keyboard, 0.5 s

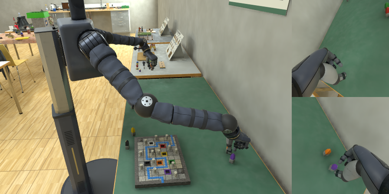R 367 657 734, 0 100 0, 82 0 57, 9, tips 15 30 124, 15 64 126, 6 43 74, -10 41 66, -22 39 59. L 24 590 1665, 0 100 0, -70 0 71, 8, tips 15 -30 124, 15 -64 126, 6 -43 74, -10 -40 66, -21 -39 60. Base. Camera 732, -2 46 89, 100 3 0

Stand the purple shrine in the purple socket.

R> d6 w2 q1
